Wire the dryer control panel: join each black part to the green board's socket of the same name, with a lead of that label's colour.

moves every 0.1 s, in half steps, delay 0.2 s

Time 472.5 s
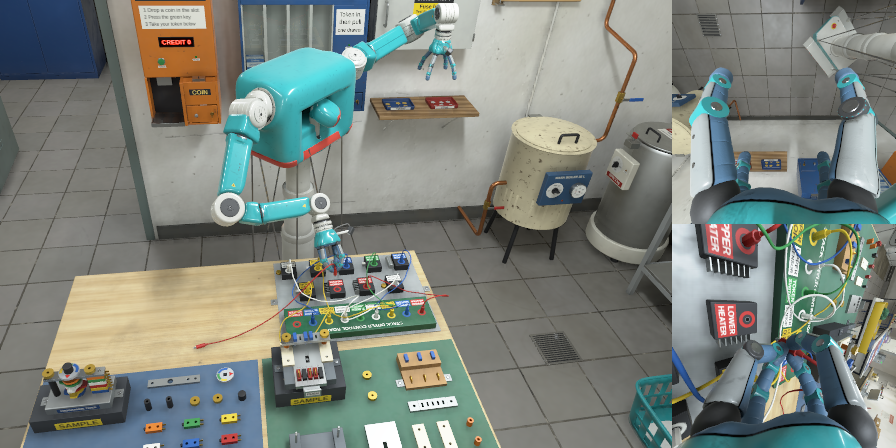C537 R508791570529571436454451426002t500498620i513500621m500513621r494500622e426739580 L601682736500600500442500419126t500573623i573500623m500427623r427500623e578662796

R499528503e504510511
R498508501
hold
hold
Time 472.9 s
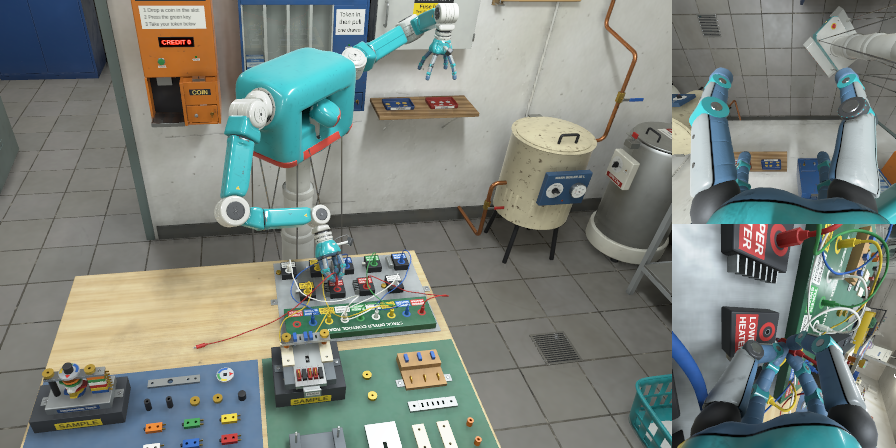C537 R509798571530570435457449426002t500498620i513500621m500513621r494500622e427742582 L600682736500600500442500419126t500573623i573500623m500427623r427500623e578662796

hold
hold
R503504505
R508510510
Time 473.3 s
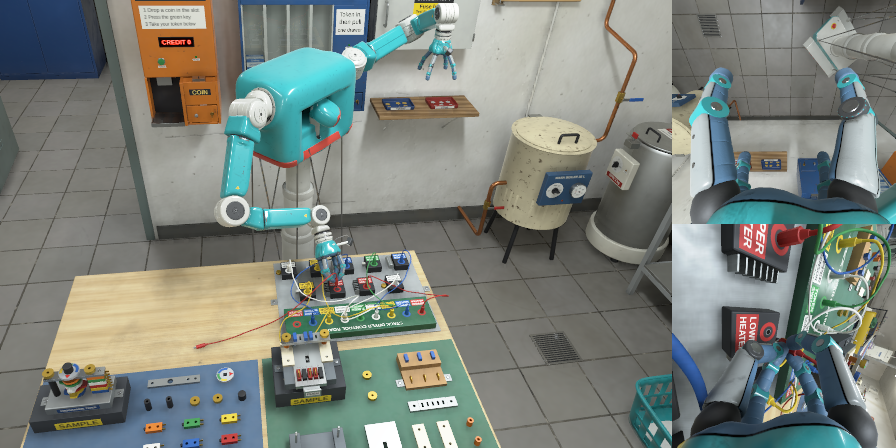C537 R509798571530570435457449425002t500498620i513500621m500513621r494500622e427741582 L600682736500600500442500419126t500573623i573500623m500427623r427500623e578662796

R507512508
R502510503
R498510501
R498508501
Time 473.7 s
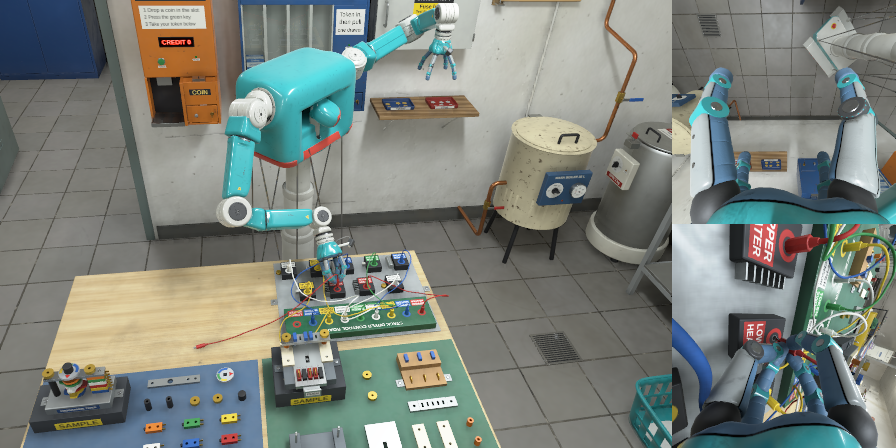C537 R510801572530570435457449425002t500498620i513500621m500513621r494500622e428743584 L601682736500600500442500419126t500573623i573500623m500427623r427500623e578662796

R498508501
R498508501t500520483i469500474m500469475r534500467
Rt500523480i466500469m500466470r536500462
R499506503t500525477i463500464m500463465r538500456
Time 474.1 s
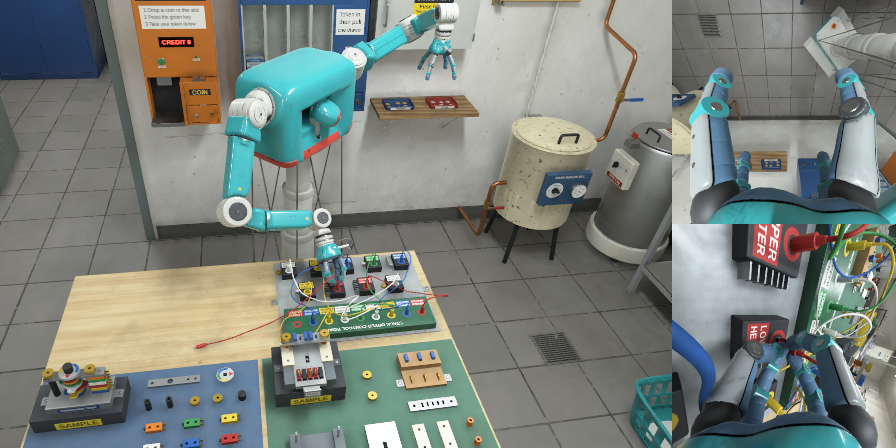C537 R510803572530569435456449426002t500498620i513500621m500513621r494500622e428744585 L600682736500600500442500419126t500573623i573500623m500427623r427500623e578662796

Rt500526475i462500462m500462463r539500453
hold
R499502503500500500500
hold
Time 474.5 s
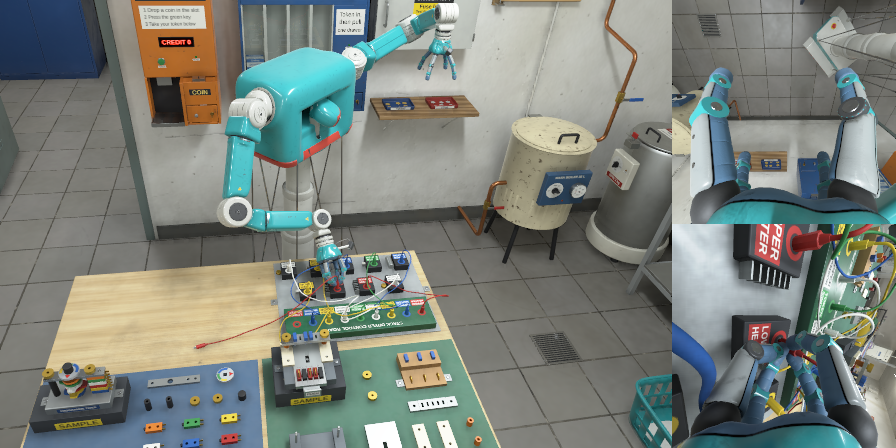C537 R510803572530569435456449426001t500498620i512500621m500513621r495500622e429744585 L600682736500600500442500419126t500573623i573500623m500427623r427500623e578662796

hold
R499506503
R499512503
R499518503
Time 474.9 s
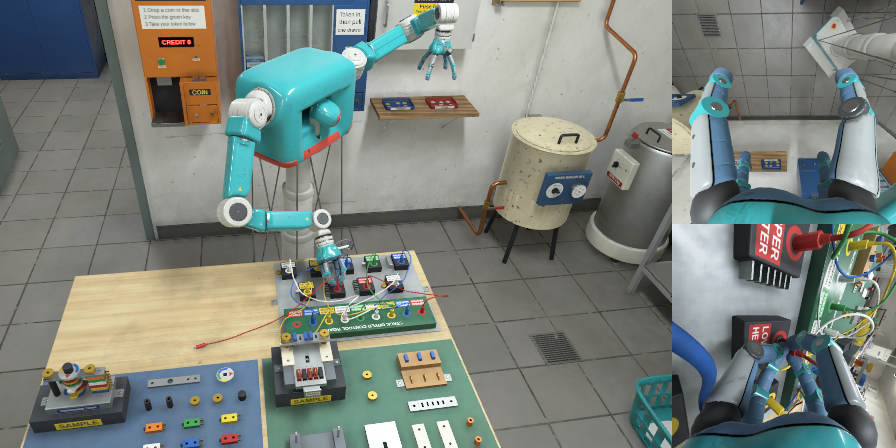C537 R510803572530569434456449426001t500498620i512500621m500513621r495500622e429744585 L600682736500600500442500419126t500573623i573500623m500427623r427500623e578662796

R498522501
R499518503
Rr539500454
R499518503504500503500
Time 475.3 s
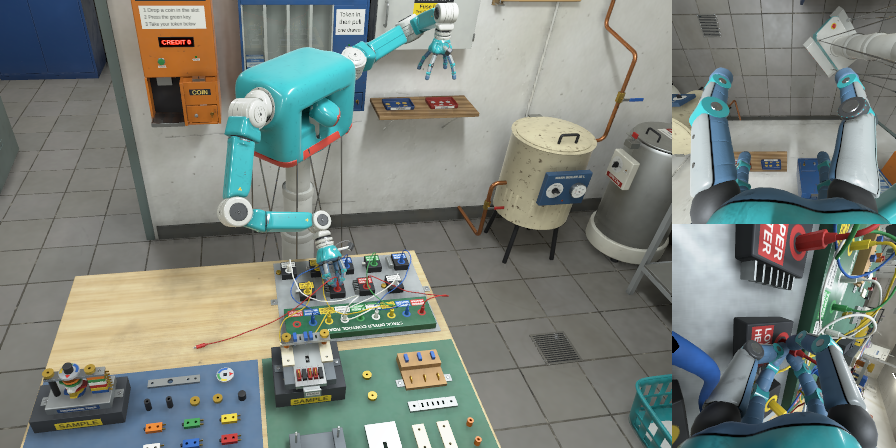C537 R510804572531568433456448427001t500498620i513500621m500513621r494500622e429745586 L600682736500600500442500419126t500573623i573500623m500427623r427500623e578662796

hold
hold
R497514502
R497506502e502496495
R497500504
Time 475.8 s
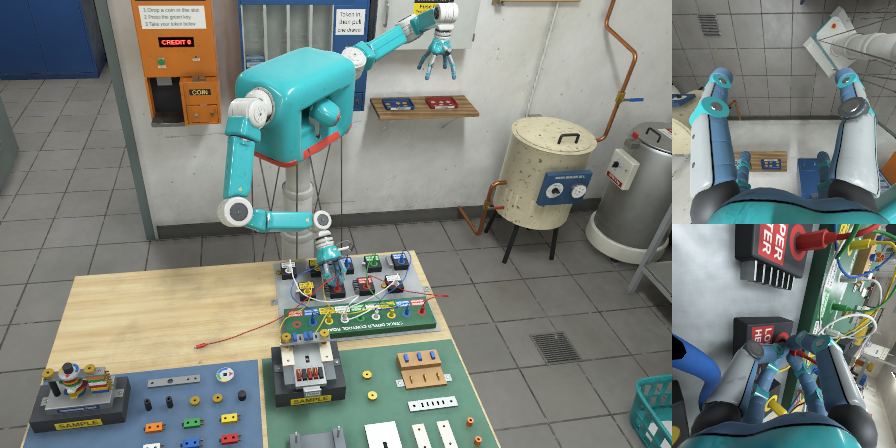C537 R510804572530568433456448427001t500498620i513500621m500513621r495500622e429745586 L600682736500600500442500419126t500573623i573500623m500427623r427500623e578662796

R499494503
R497492504
hold
hold
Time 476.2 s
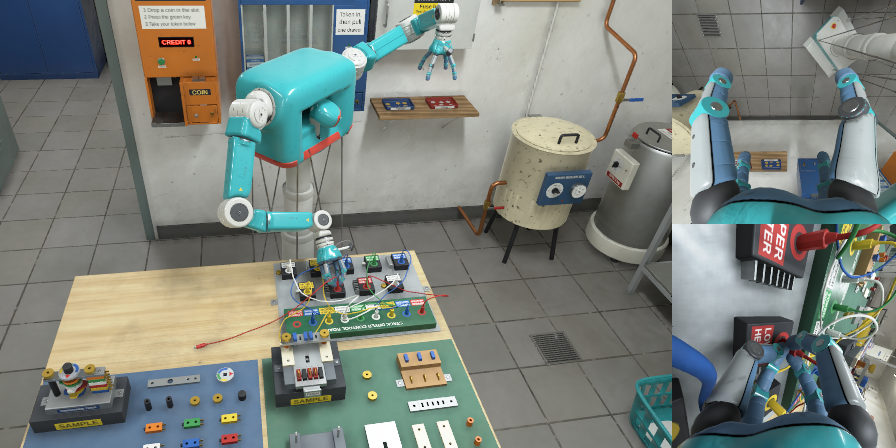C537 R510804572530570435456449426001t500498620i512500621m500513621r495500622e429744585 L601682735500600500442500419126t500573623i573500623m500427623r427500623e579662796

R499494503t500525476i463500463m500463464r538500455
R499496503t500515486i471500476m500471477r529500472
Rt500495499i492500495m500492495r504500494
R499494503t500482504i508500502m500507502r486500501
R499492503t500481504i510500502m500509502r484500501
R497486502t500483504i510500502m500510502r487500502
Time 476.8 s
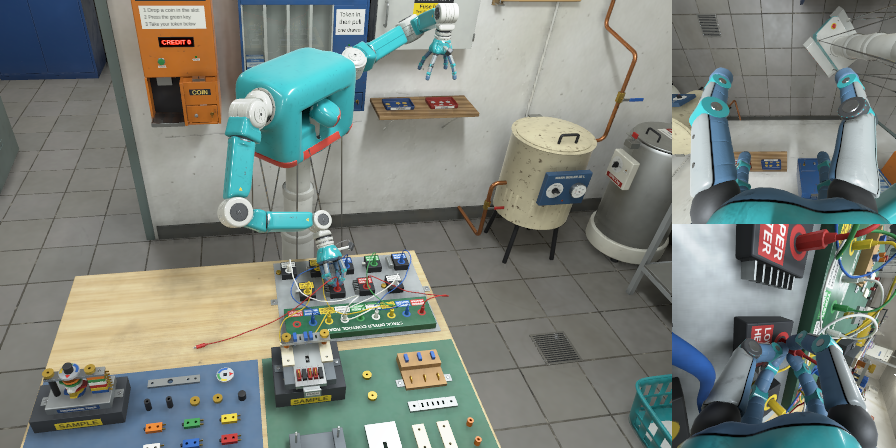C537 R510804572530570435456449426008t500493619i514500622m500515621r492500621e429744585 L600682736500600500442500419126t500573623i573500623m500427623r427500623e579662796

R492470511t500492501
R486448524t500498500i502500500m500502500
R478416522i499500500m500499500e481478478
R469394506501498502500t500501500e475460464
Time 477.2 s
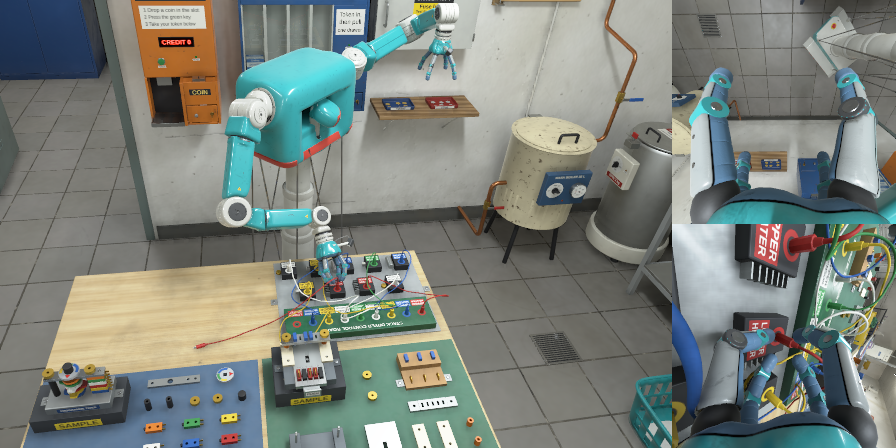C537 R509798575530570435456449426033t500477623i523500623m500523623r479500623e427743584 L601682736500600500442500419126t500573623i573500623m500427623r427500623e578662796

R450392475504488516500t500501500e457428444
R430408448510476531500e440392433
R418430431515468540500e430366436
R413454427515466544500e432356451
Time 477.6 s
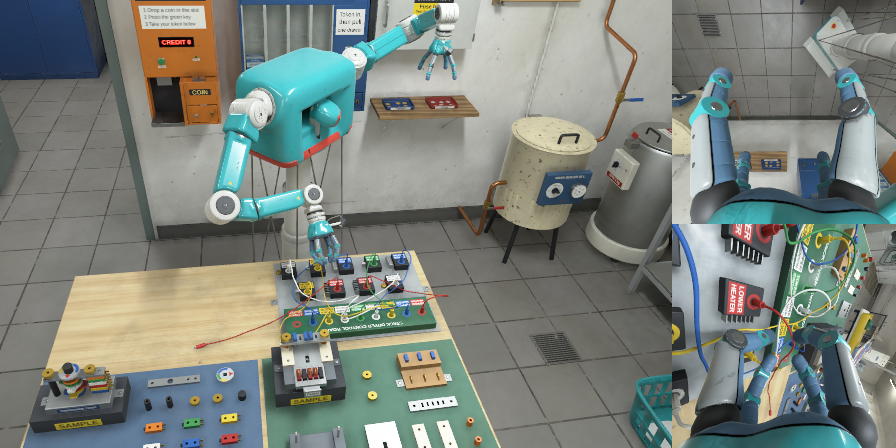C537 R498776570527576440470448420030t500478623i522500623m500522623r479500623e418727573 L601682736500600500442500419126t500573623i573500623m500427623r427500623e578662796

R413470427515464544500
R416478428515466544500
R418484431518466545500
R421486432518464545500
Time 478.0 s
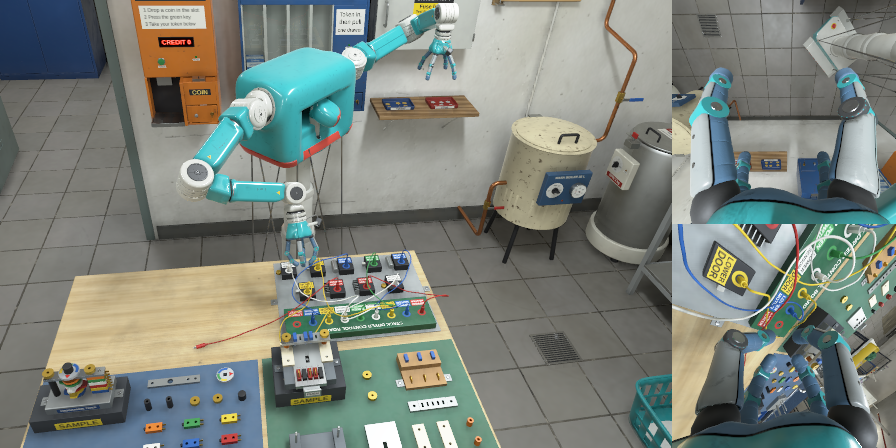C537 R478769554513589456509454411030t500478623i522500623m500522623r479500623e404697565 L600682736500600500442500419126t500573623i573500623m500427623r427500623e578662796

R422490434515464544500
R421494436515464544500
R424496437516464546500
R424498437516464546500
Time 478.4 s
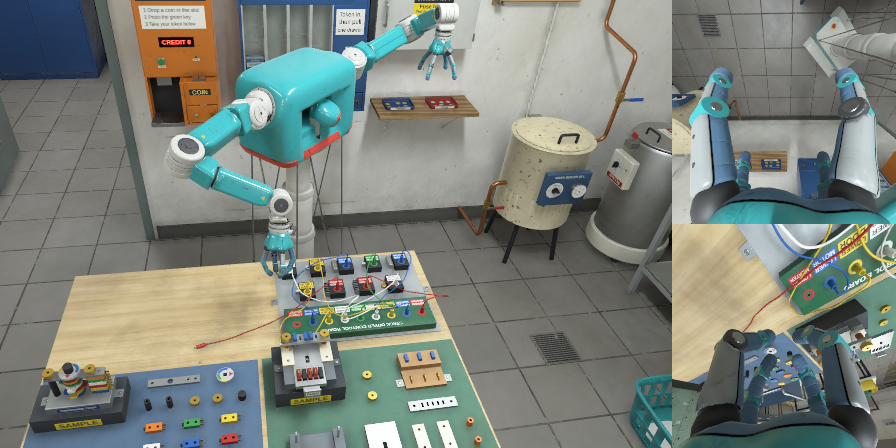C537 R461767539492595468545475414030t500478623i522500623m500522623r479500623e401683566 L600682736500600500442500419126t500573623i573500623m500427623r427500623e578662796

R424500437516464546500
R421500436516464546500
R418504436515464544500
R412510432516462546500
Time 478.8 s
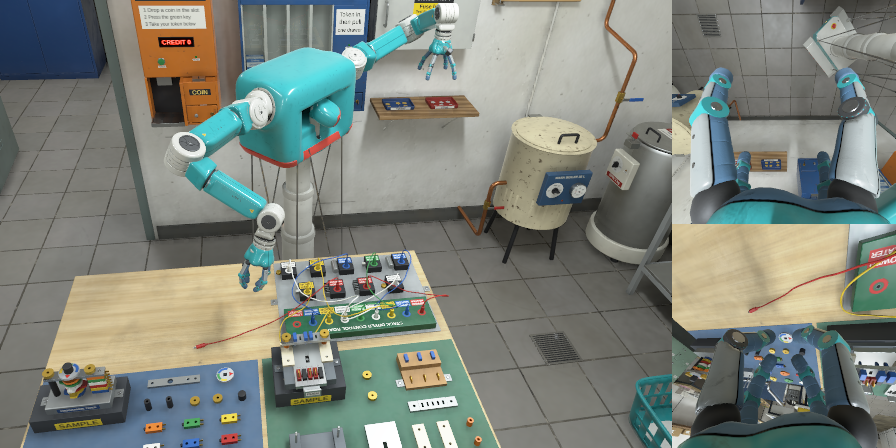C537 R443767525467591475570506429030t500478623i522500623m500522623r479500623e403683565 L601682736500600500442500419126t500573623i573500623m500427623r427500623e578662796

R410518429516462546500
R408530430514466542500
R414548436509476529500
R427562447504486516500
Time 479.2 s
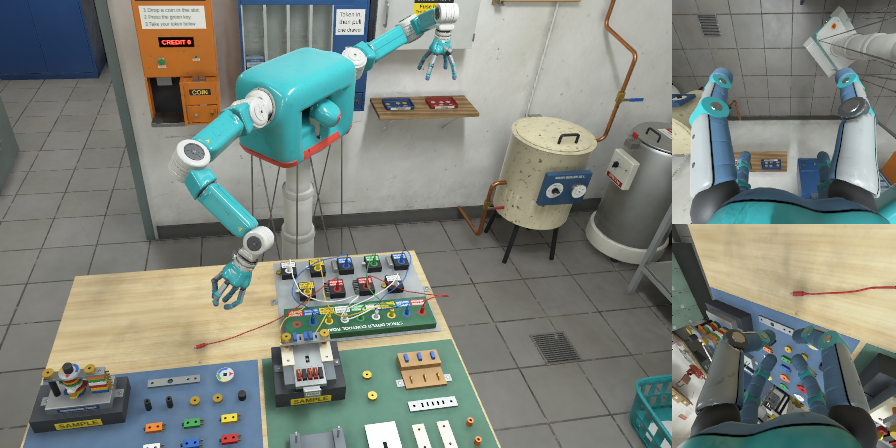C537 R422771510445579474578539452030t500478623i522500623m500522623r479500623e406690564 L600682736500600500442500419126t500573623i573500623m500427623r427500623e578662796

R453564469502492508500
R479554487
R494528497
hold
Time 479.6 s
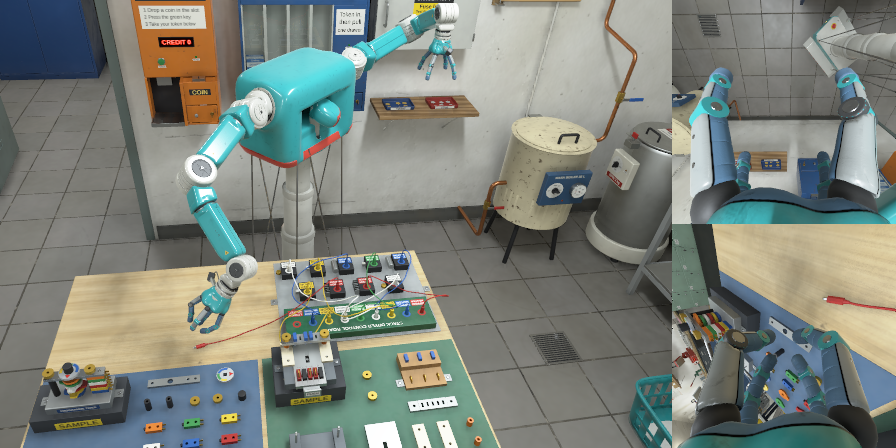C537 R411784502440575473578547459030t500478623i522500623m500522623r479500623e410701564 L600682736500600500442500419126t500573623i573500623m500427623r427500623e578662796

hold
R498498501
R499502503
R497516511
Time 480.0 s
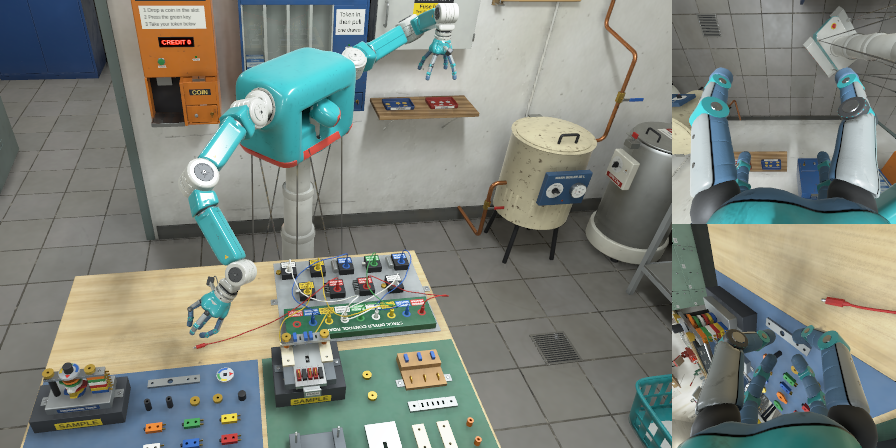C537 R411785502440575472578547459030t500478623i522500623m500522623r479500623e410701564 L600682736500600500442500419126t500573623i573500623m500427623r427500623e578662796

R494536522500496500500
R491556528500492500500e498522508
R492570530499492498500e506534506
R494576526500494500500
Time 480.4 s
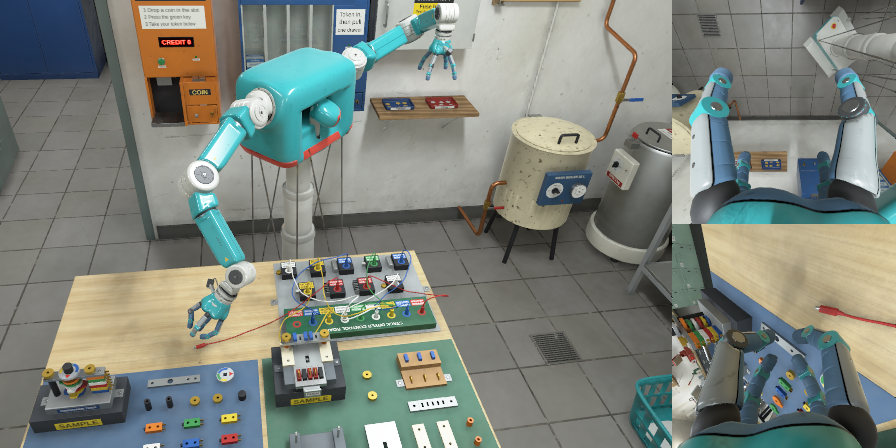C537 R410793506441575471579547461030t500478623i522500623m500522623r479500623e409705565 L600682736500600500442500419126t500573623i573500623m500427623r427500623e578662796

R496572518
R497558511
R498540505
R499518503
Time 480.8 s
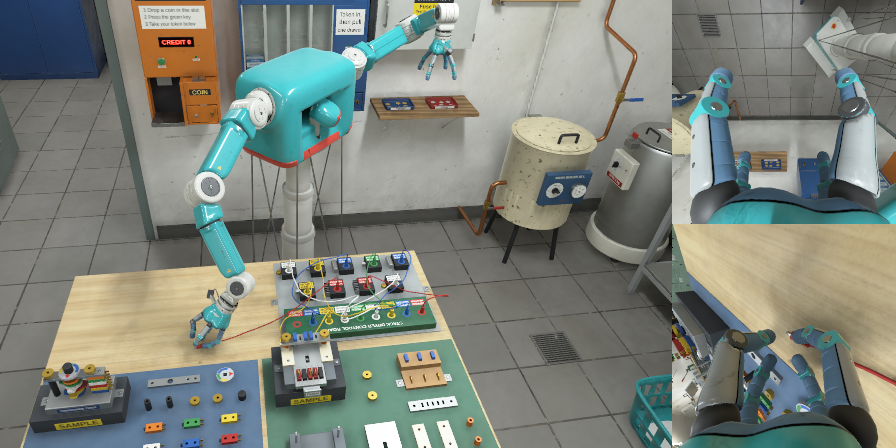C537 R409809510442575469580547463030t500478623i522500623m500522623r479500623e413715567 L601682736500600500442500419126t500573623i573500623m500427623r427500623e579662796

R499508503
Ri504500501m500503501
Rm500504502
Rt500504500i499500502m500500502r504500500
Rt500505500m500499501r505500500
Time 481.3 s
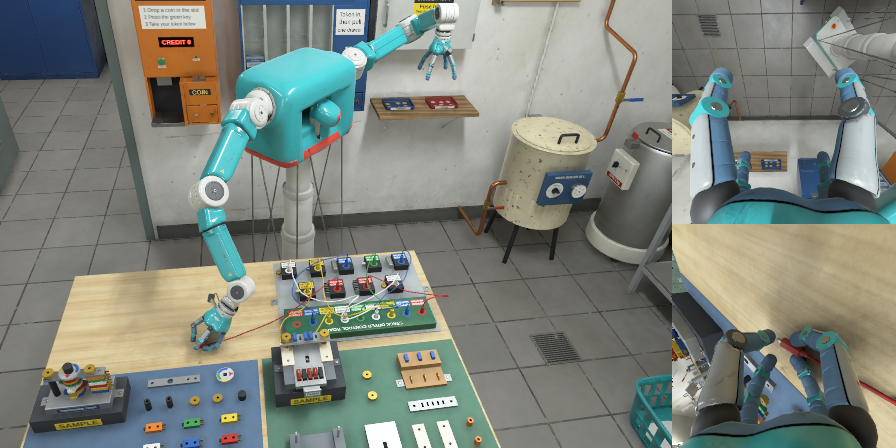C537 R409811510442575469580547463027t500478623i518500622m500519622r479500623e414717568 L601683736500600500442500419126t500573623i573500623m500427623r427500623e578662796

Ri498500501m500498501
Rt500505500i502500501m500502501r505500500
Rt500505500r505500500
Rt500505500r505500500
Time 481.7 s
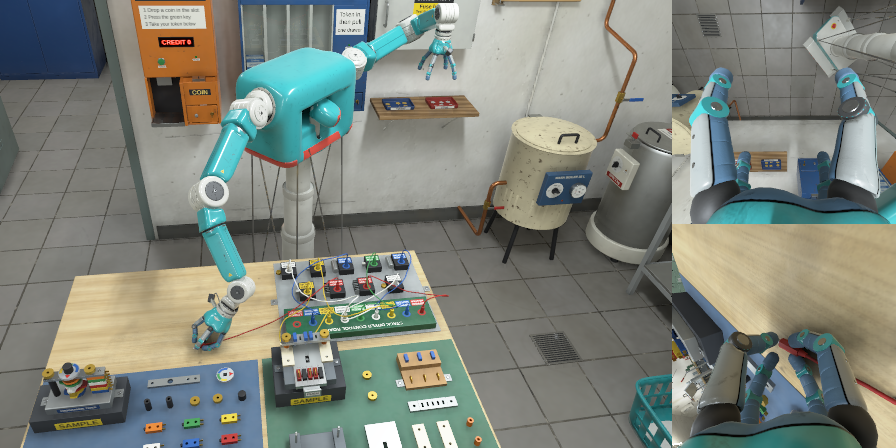C537 R409811510442575469581547463019t500483623i515500622m500516622r484500623e414717568 L601683736500600500442500419126t500573623i573500623m500427623r427500623e578662796

Rt500505500r505500500
Rt500505500r505500500
Rt500505500r505500500
Rt500505500r506500500
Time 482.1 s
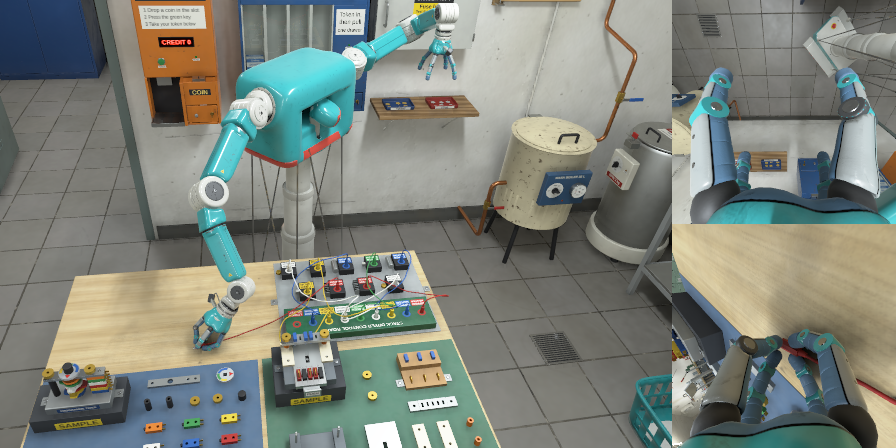C537 R409811510442575469581547463013t500490623i516500622m500516622r489500623e414717568 L601682736500600500442500419126t500573623i573500623m500427623r427500623e579662796

Rt500505500r506500500
Ri502500501m500502501r505500499
Rt500513491i483500491m500483492r520500486
Rt500525479i467500475m500468476r535500466
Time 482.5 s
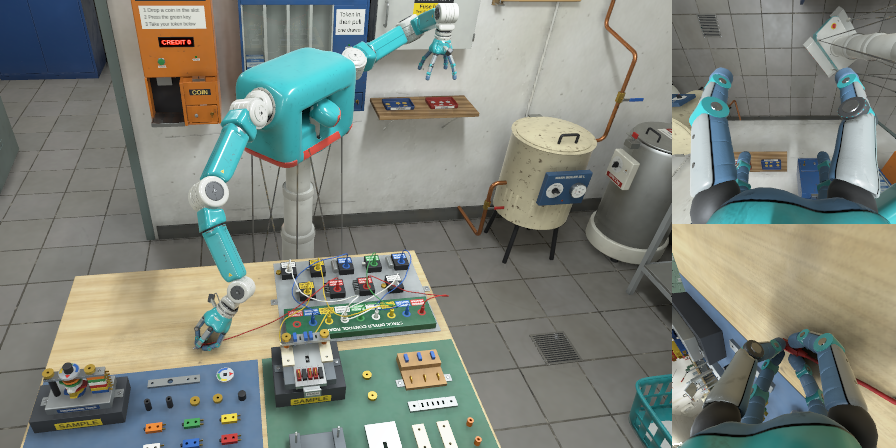C537 R409811510442575469581547463009t500493624i516500622m500516622r492500625e414717568 L601682736500600500442500419126t500573623i573500623m500427623r427500623e579662796

Rt500531468i460500460m500460461r541500449
Rt500529471i462500462m500462463r540500451
Rt500527473r539500452
Rt500526475r539500453
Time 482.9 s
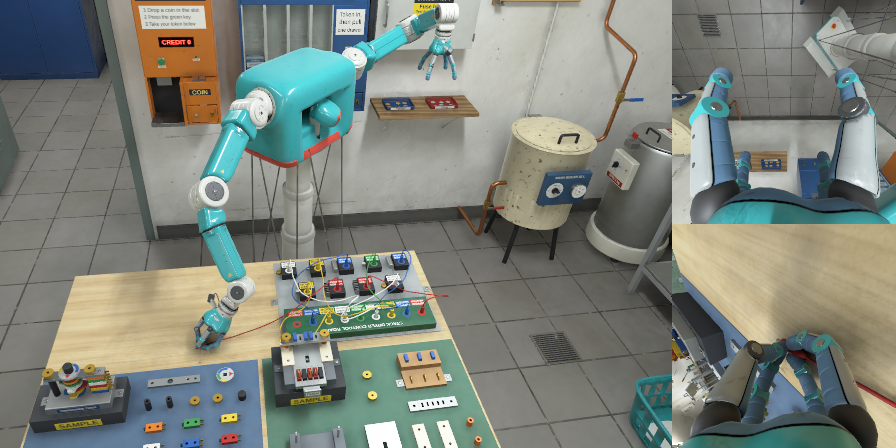C537 R409811510442575469580547463002t500498620i512500621m500513621r494500622e414717568 L601682736500600500442500419126t500573623i573500623m500427623r427500623e579662796

hold
hold
hold
R501478502
R504446503503500496500
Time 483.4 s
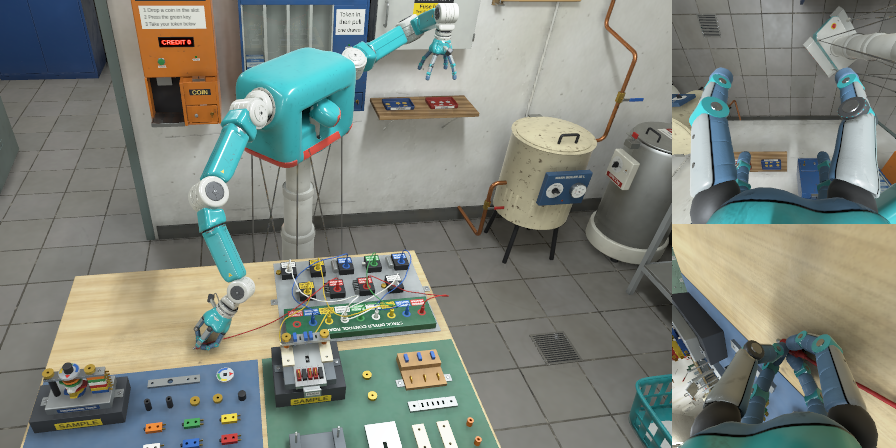C537 R409811510441575469580547463002t500498620i512500621m500513621r494500622e414717568 L601682736500600500442500419126t500573623i573500623m500427623r427500623e579662796

R504406500504502486500t500524478i464500466m500464467r538500458
R511384503507504476500t500520483i469500474m500469475r533500467
R524376507514508463500i469500475r533500468
R541384512518510451500t500523480i466500470m500466471r536500462
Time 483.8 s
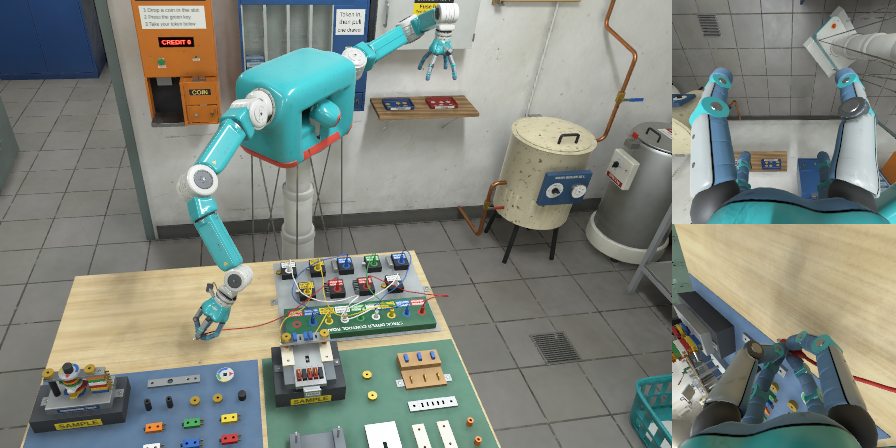C537 R411794510449581472584540463002t500498620i513500621m500513621r494500622e404700566 L601682736500600500442500419126t500573623i573500623m500427623r427500623e579662796

R560400513518510446500t500525477i463500465m500464466r538500456
R576422517520508445500t500526475i462500462m500462463r539500453
R590448521519510444500
R595468523519510444500
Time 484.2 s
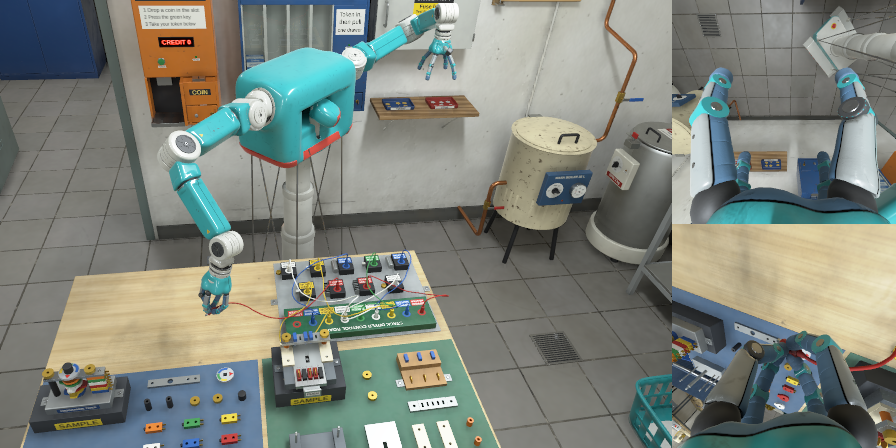C537 R424773514482598487591511461001t500498620i512500621m500513621r494500622e397679568 L600682736500600500442500419126t500573623i573500623m500427623r427500623e579662796

R598484523519510444500
R600496524519510444500
R604508527519510444500t500524477i464500465m500464466r538500457e503540496
R606518526519510444500t500520483i469500474m500469475r533500467e508560493
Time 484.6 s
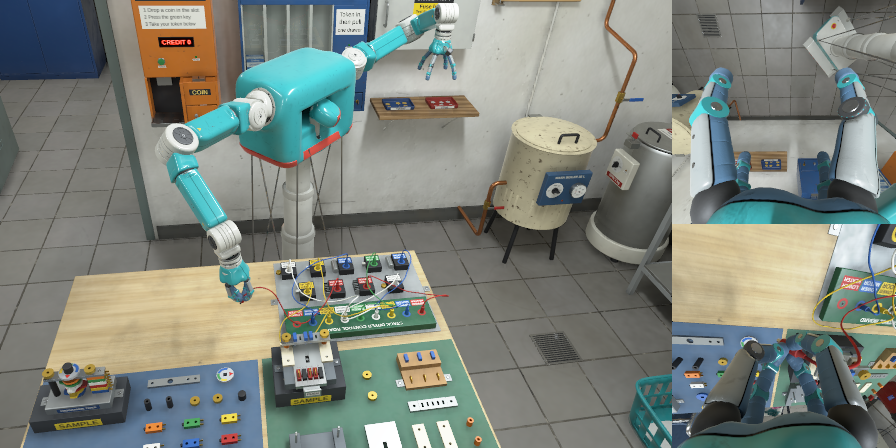C537 R447769519524597501586479453001t500498620i512500621m500513621r494500622e397680568 L600682736500600500442500419126t500573623i573500623m500427623r427500623e579662796

R604542527520510445500t500518485i471500477m500471478r532500471
R596568524519510448500
R572590517514508460500t500520483i469500474m500469475r534500467
R545602511508504473500
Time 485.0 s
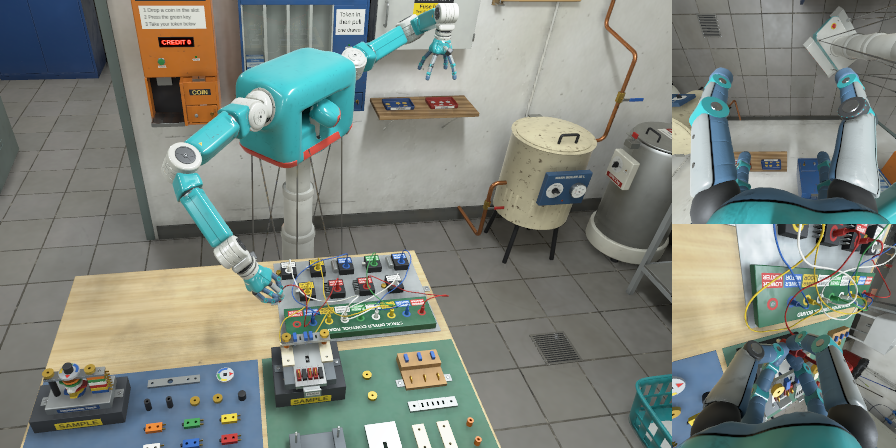C537 R471779525561578510568455442001t500498620i512500621m500513621r494500622e399699568 L600682736500600500442500419126t500573623i573500623m500427623r427500623e579662796

R523586508504502486500t500518485i471500477m500471478r532500470
R507558505
R501528502
hold
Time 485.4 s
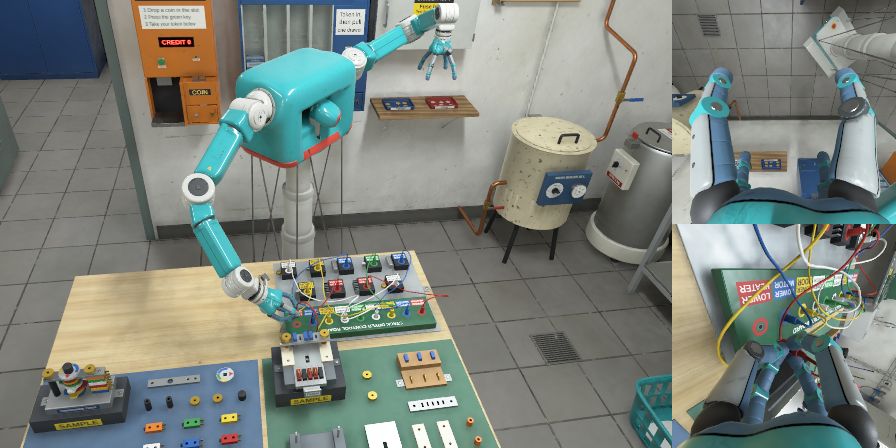C537 R478797527571569512560449438001t500498620i512500621m500513621r494500622e408720572 L601682736500600500442500419126t500573623i573500623m500427623r427500623e579662796

hold
hold
hold
R497506506
R493516513e499504503
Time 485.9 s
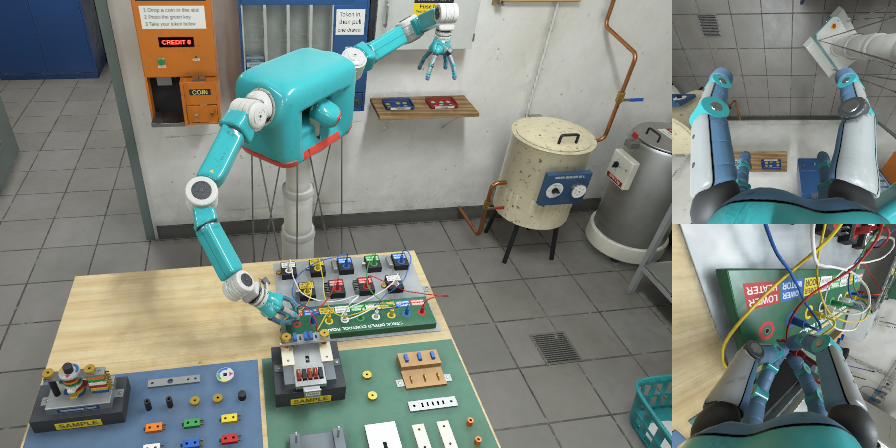C537 R478798527571570512560449439001t500498620i512500621m500513621r494500622e408721572 L600682736500600500442500419126t500573623i573500623m500427623r427500623e579662796

R494518510
R498514501
R500512500
R500508500
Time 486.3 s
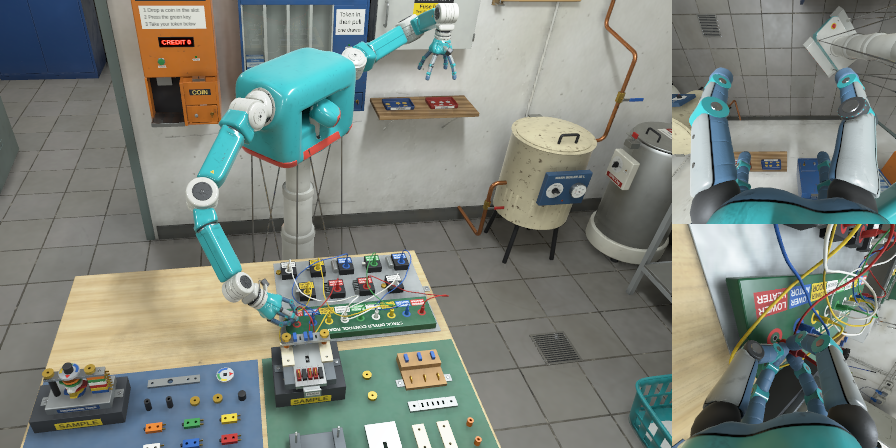C537 R477802529571570512560449438001t500498620i512500621m500513621r494500622e409723572 L600682736500600500442500419126t500573623i573500623m500427623r427500623e579662796

R498508501
R498510501t500521482i467500472m500468473r535500465
Rt500523479i465500467m500465468r538500459
Rt500526475i462500462m500462463r539500453
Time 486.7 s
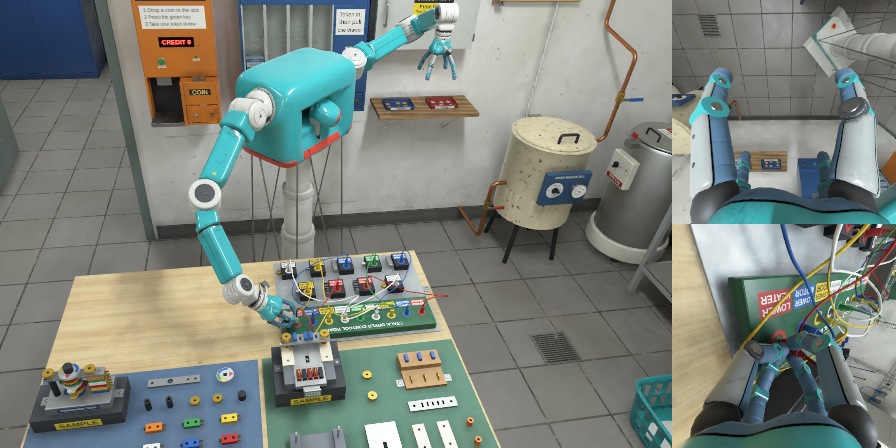C537 R477804529571569512560449439001t500498620i512500621m500513621r494500622e411724573 L600682736500600500442500419126t500573623i573500623m500427623r427500623e579662796

hold
hold
R498510501
R498518501
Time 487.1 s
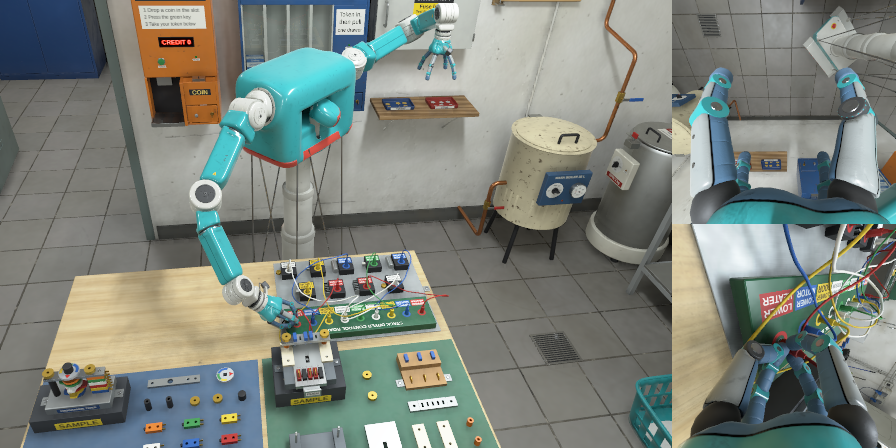C537 R477804529571569512560449439001t500498620i512500621m500513621r494500622e411724573 L600682736500600500442500419126t500573623i573500623m500427623r427500623e579662796

R498524501r539500454
R500526500
hold
hold
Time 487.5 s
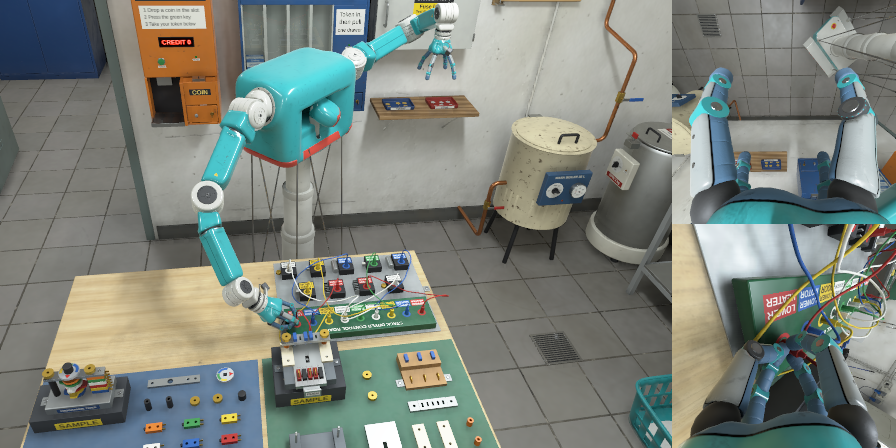C537 R477805529572569512560448439001t500498620i512500621m500513621r494500622e412726573 L600682737500600500442500419126t500573623i573500623m500427623r427500623e579662796

hold
R497514499
R498506501
R497498499
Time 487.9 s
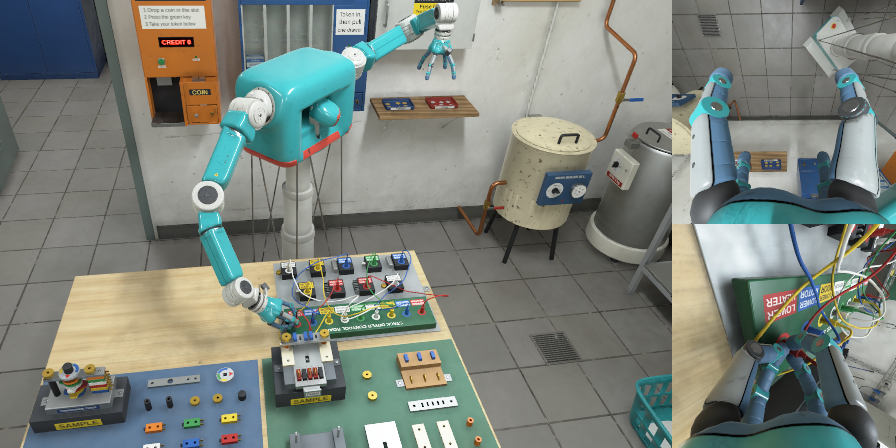C537 R477805529572569512560449439001t500498620i512500621m500513621r494500622e412726573 L600683737500600500442500419126t500573623i573500623m500427623r427500623e578662796

R497494499
hold
R497494499
hold
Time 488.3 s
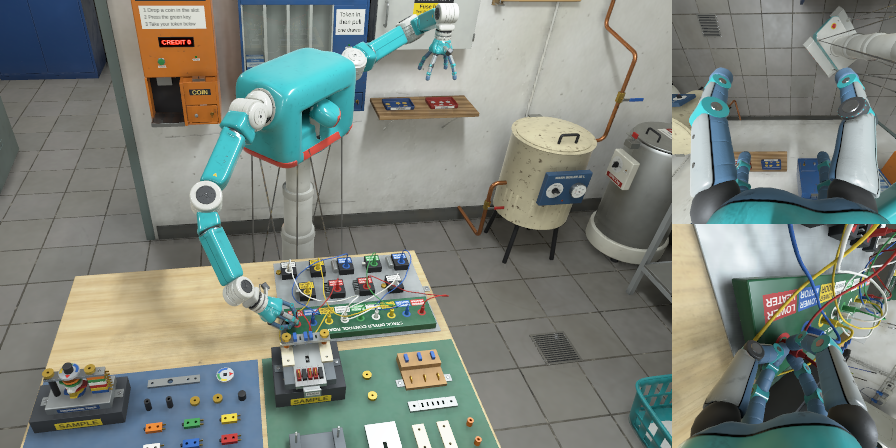C537 R477805529571570512561450439001t500498620i512500621m500513621r494500622e411725573 L601682736500600500442500419126t500573623i573500623m500427623r427500623e579662796

hold
Rt500522479i465500466m500465467r536500460
R497496499t500507492i479500485m500478485r520500482
Rt500488502i500500499m500500499r495500498
Rt500480504i509500502m500509502r484500501
R498494501i510500502m500510503
R498488501i509500502m500509503r487500503
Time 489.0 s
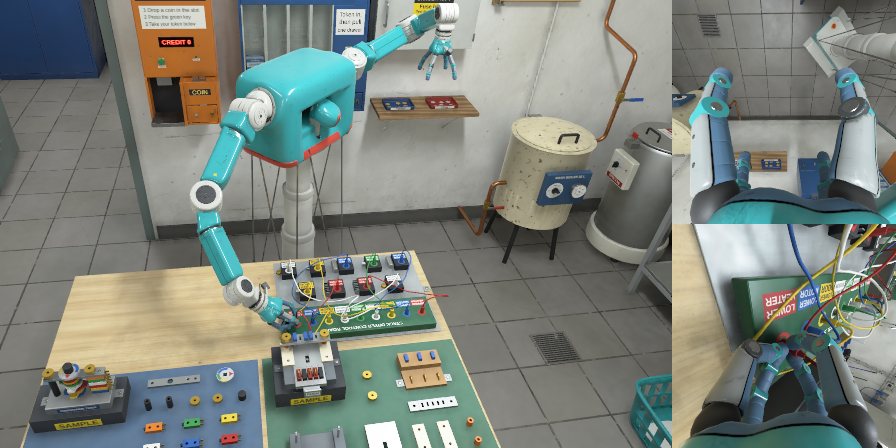C537 R477805528571570512561449439007t500494619i514500622m500514621r492500621e411725573 L601682736500600500442500419126t500573623i573500623m500427623r427500623e579662796

R487476501500500500500t500492502m500504501r491500502
R474454498t500494502i501500500m500501500r493500502
R460424495t500498500m500499499r498500500
R449402494t500501500r501500500
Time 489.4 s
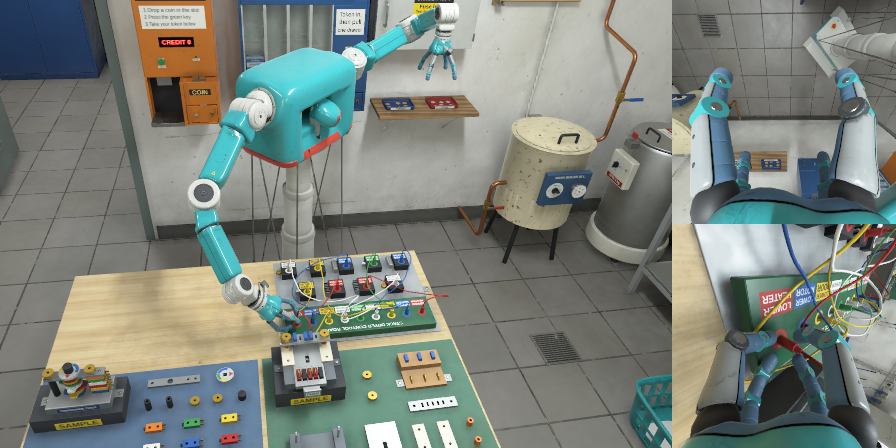C537 R475801528571570512560449439031t500478623i523500624m500523624r478500623e406720573 L601682736500600500442500419126t500573623i573500623m500427623r427500623e579662796

R442392494i499500500e435424507
R435394490e440434515
R424400487e443448525
R414410486e447460532
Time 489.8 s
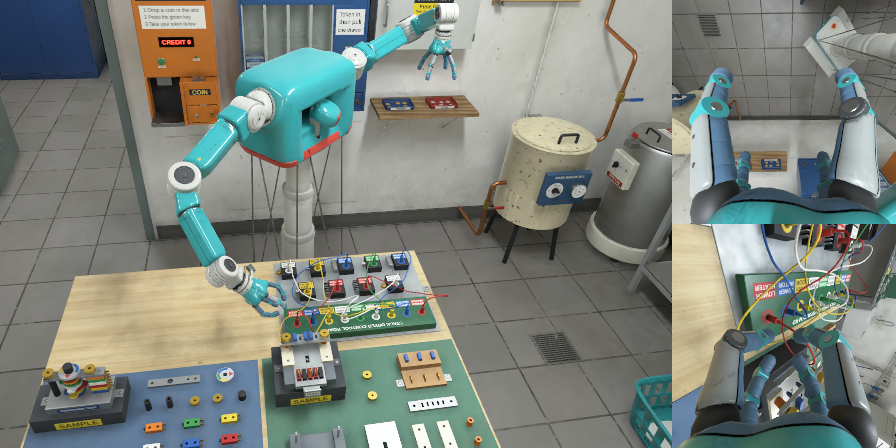C537 R463780526571570512560449438030t500478623i522500623m500522623r478500623e392704574 L600682736500600500442500419126t500573623i573500623m500427623r427500623e579662796

R407424485e457474529
R407438485e467478523
R424458487e477490520
R449476490e487504514
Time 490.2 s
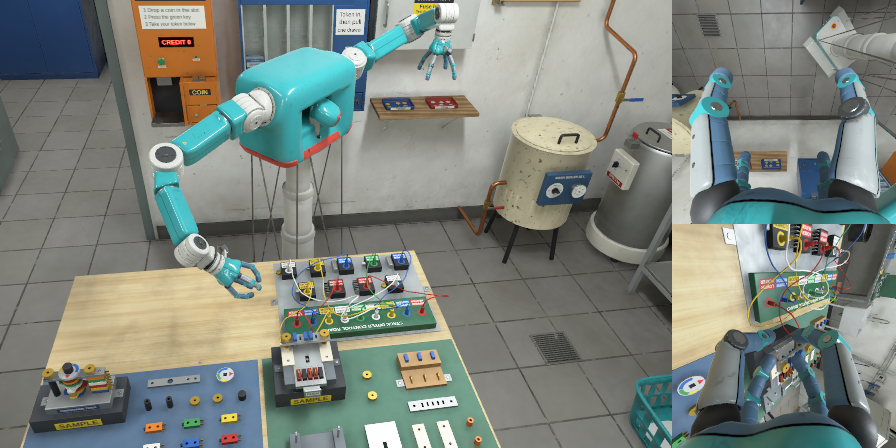C537 R444761523571570512560449438030t500478623i522500623m500522623r478500623e382697580 L600682736500600500442500419126t500573623i573500623m500427623r427500623e578661796

R472490495
hold
hold
hold
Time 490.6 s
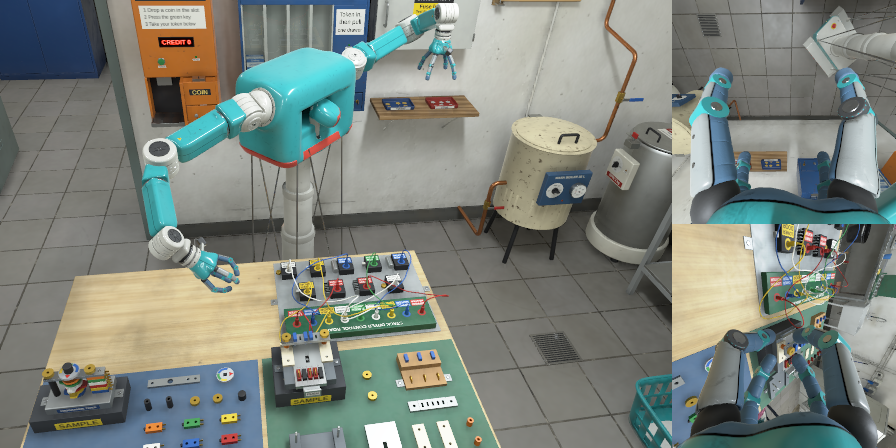C537 R434757521571570512560449438030t500478623i522500623m500522623r478500623e380697582 L600682736500600500442500419126t500573623i573500623m500427623r427500623e579662796

hold
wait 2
R503498501
hold
hold
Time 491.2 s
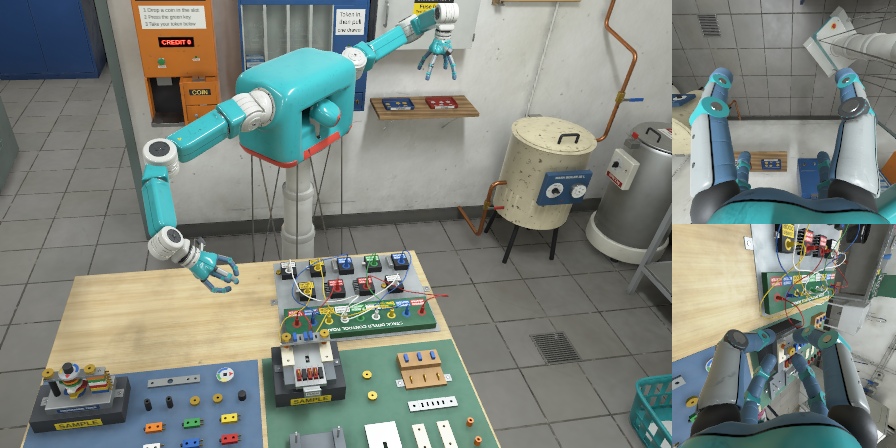C537 R435757521571570512560449438030t500478623i522500623m500522623r478500623e380697582 L600682736500600500442500419126t500573623i573500623m500427623r427500623e579662796

R498498501
hold
hold
hold
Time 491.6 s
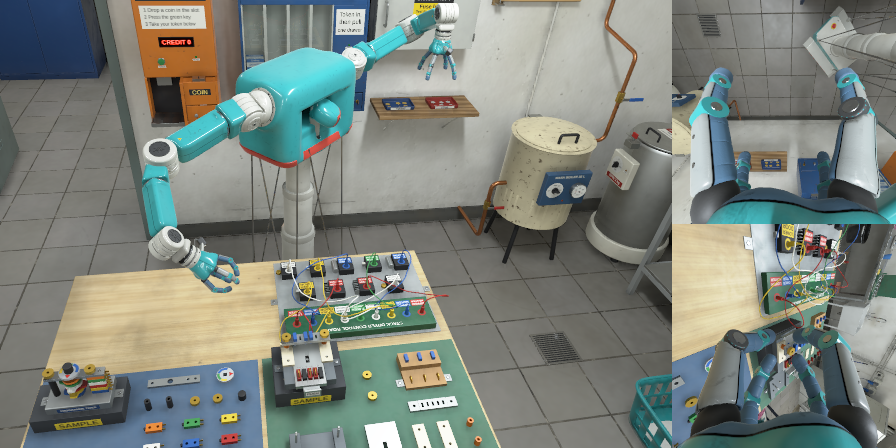C537 R435757521571570512560449438030t500478623i522500623m500522623r478500623e380697582 L600682736500600500442500419126t500573623i573500623m500427623r427500623e578662796

hold
hold
hold
hold
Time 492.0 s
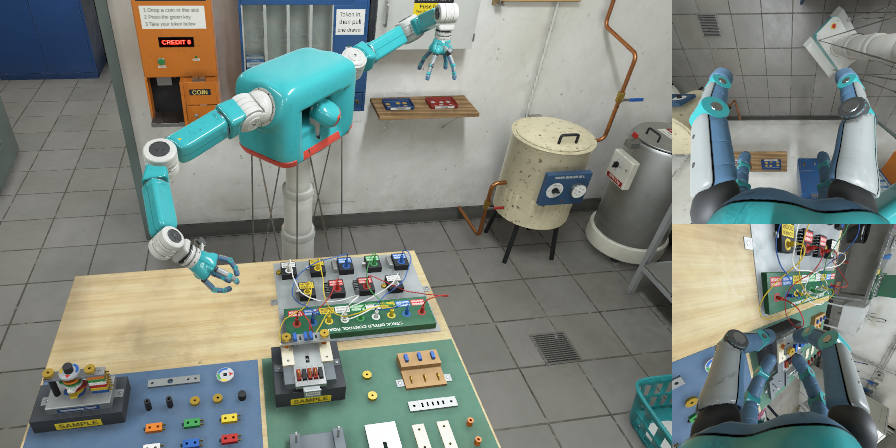C537 R435757521571570512560449438030t500478623i522500623m500522623r478500623e380697582 L600682736500600500442500419126t500573623i573500623m500427623r427500623e579662796

done
